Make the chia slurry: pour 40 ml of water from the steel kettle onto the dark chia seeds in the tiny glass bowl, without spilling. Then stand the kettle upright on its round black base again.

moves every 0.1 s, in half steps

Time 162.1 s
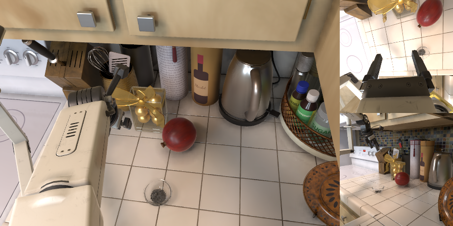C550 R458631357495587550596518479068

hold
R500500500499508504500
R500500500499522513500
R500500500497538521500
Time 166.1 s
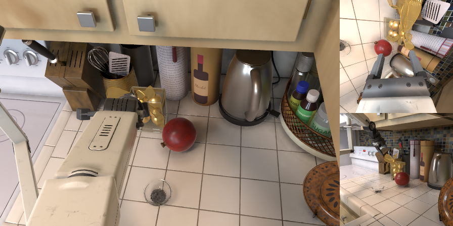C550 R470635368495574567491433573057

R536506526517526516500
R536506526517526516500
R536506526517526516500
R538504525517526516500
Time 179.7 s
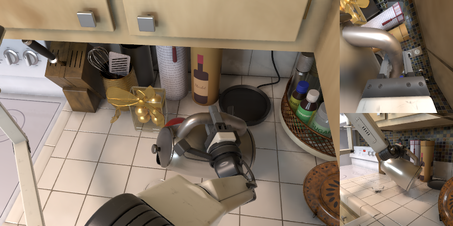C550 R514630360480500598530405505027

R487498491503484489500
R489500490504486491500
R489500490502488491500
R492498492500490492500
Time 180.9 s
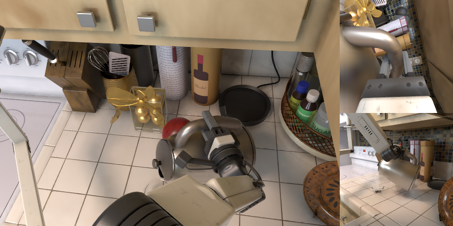C550 R510631358467501594520402508027

hold
hold
hold
hold
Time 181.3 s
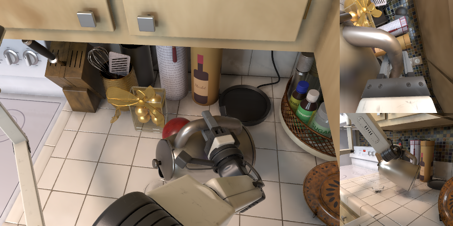C550 R510632358467501594520402508027

hold
hold
R498496501501500496500
R498498499
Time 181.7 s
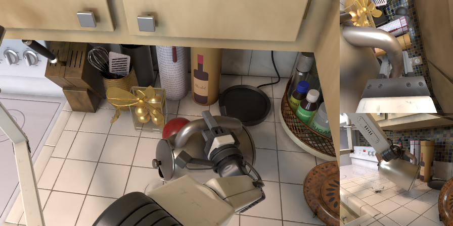C550 R510632358467501594520402508027

R495498497503500495500
R495500497503500495500
R493502496504500493500
R490504494504500491500
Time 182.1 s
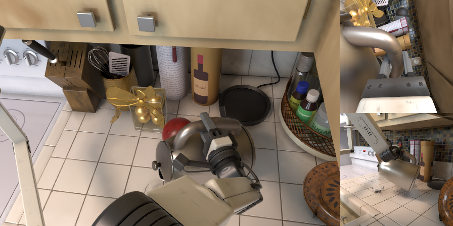C550 R509633357467500594517402506027

R488502495504500491500
R491502496504500491500
R491502496504498491500
R493500496504498493500
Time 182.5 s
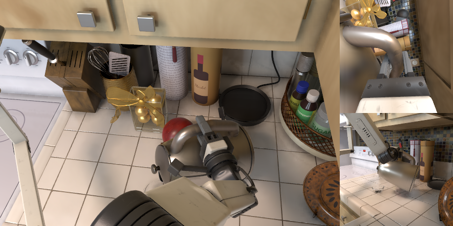C550 R507634356466500594512401504027

R493498498504500493500
R496498499
R496498499502500493500
R495498497
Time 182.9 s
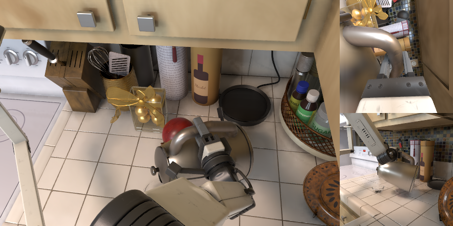C550 R506635356466500594509400503027

R495498497503500495500
R498496499503500495500
hold
R500496500
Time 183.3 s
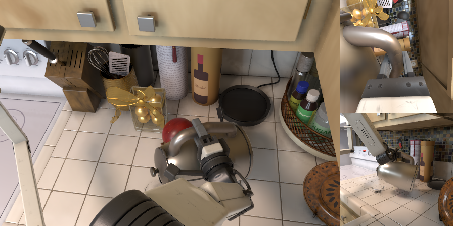C550 R505635355466500594508400502027

hold
hold
hold
hold
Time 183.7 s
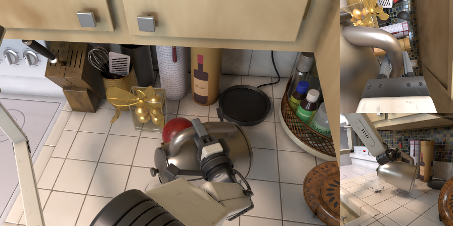C550 R505635355466500594508400502027

hold
hold
hold
hold
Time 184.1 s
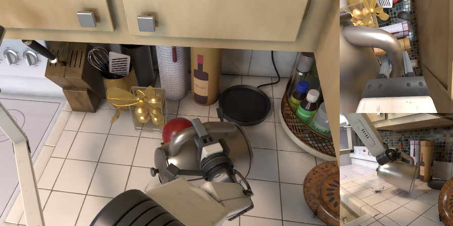C550 R505635355466500594508400502027

hold
hold
hold
R498494501503500495500
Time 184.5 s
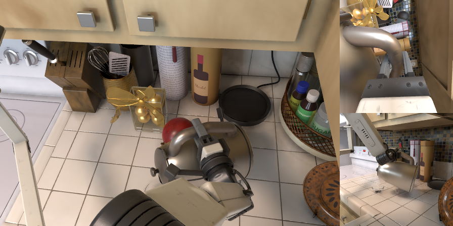C550 R505635355466500594508400502027

R498494499
R498496499503500495500
R498496499
R498496499501500496500
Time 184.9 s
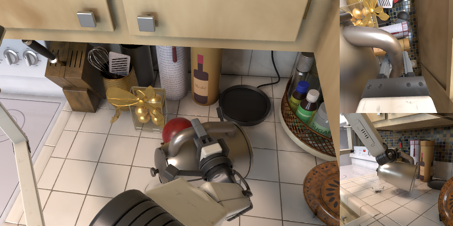C550 R505635355466499594506400501027

hold
hold
hold
hold
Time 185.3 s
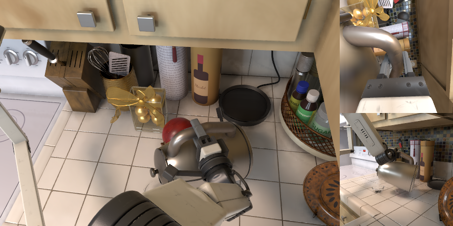C550 R505635355466500594506400502027

R500494500503500495500
R498494501
R496494499503500495500
hold
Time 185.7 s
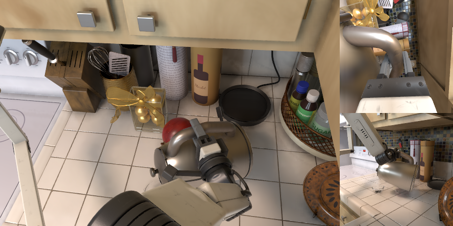C550 R504635355466499594505400501027

hold
hold
R498494499502500493500
R495492497
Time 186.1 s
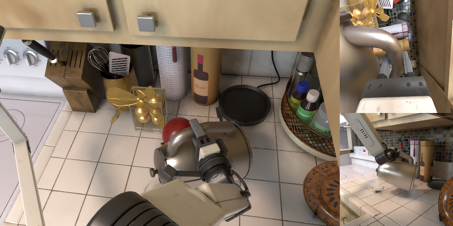C550 R504635355466499594504400501027

hold
hold
R500496500503500495500
hold
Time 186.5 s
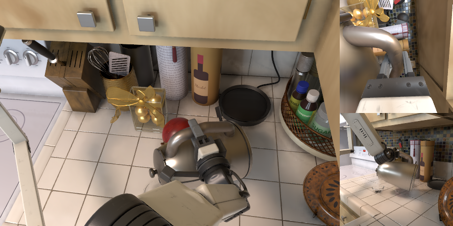C550 R503635355466499594503400501027

hold
hold
R498494501
R498492499502500493500
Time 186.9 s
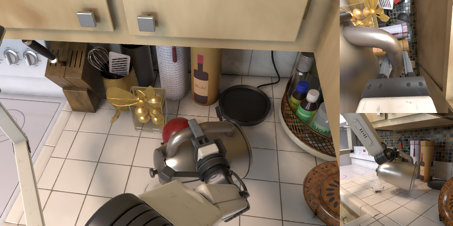C550 R503635355466499594503400500027

hold
hold
hold
hold
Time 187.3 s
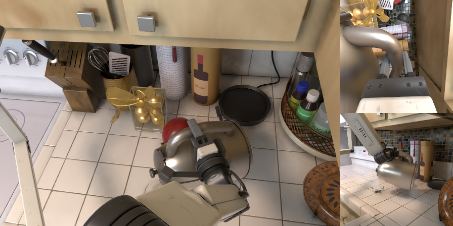C550 R503634354466500594502400500027

hold
R498494499503500495500
R496494499
R496494499503500495500
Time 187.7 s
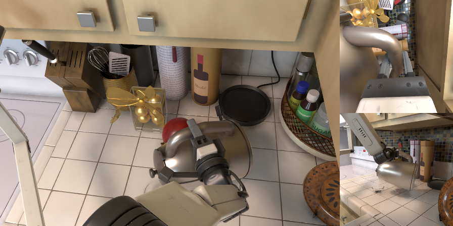C550 R503634354466499594501400500027

hold
hold
hold
R498494499502500493500
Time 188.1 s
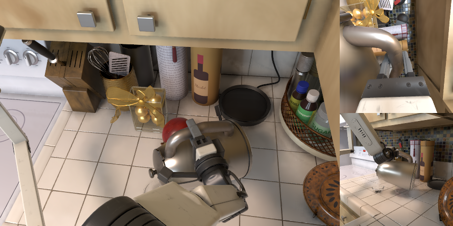C550 R502634354466499594501400500027

R496494499
R498494499
hold
R500494500503500495500
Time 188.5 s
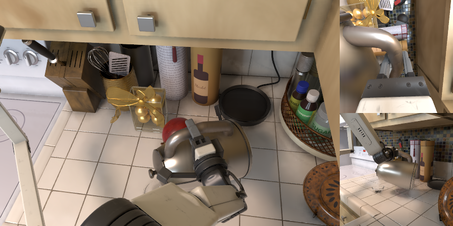C550 R502634354466500594500400499027

hold
hold
R498496499503500495500
R495494497502500493500
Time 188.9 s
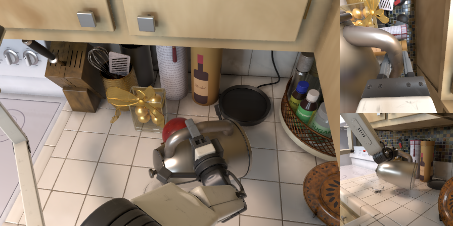C550 R502634354466499594499400499027

hold
hold
hold
R498494499503500495500
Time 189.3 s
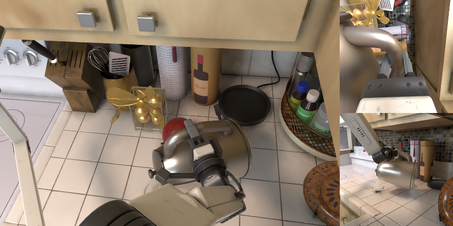C550 R501634354466500594498400499027

R496494499504500493500
hold
hold
hold
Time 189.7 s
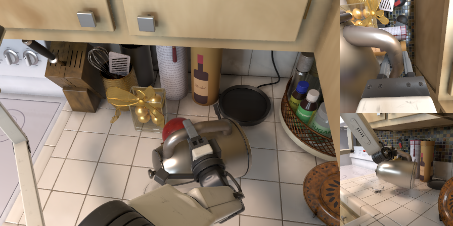C550 R501633354466499594497400498027

R498494499
R495492497502500493500
hold
hold
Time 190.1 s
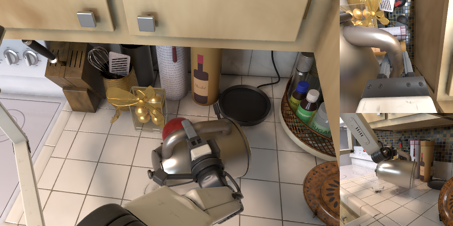C550 R500633353466499594495400498027

hold
hold
hold
R500496500503500495500
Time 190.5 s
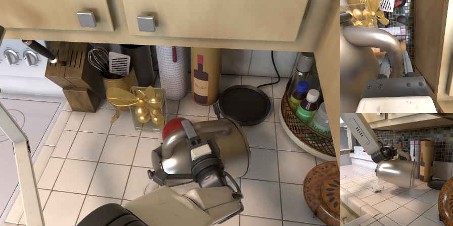C550 R500633353466499594495400498027

hold
hold
hold
R498494499
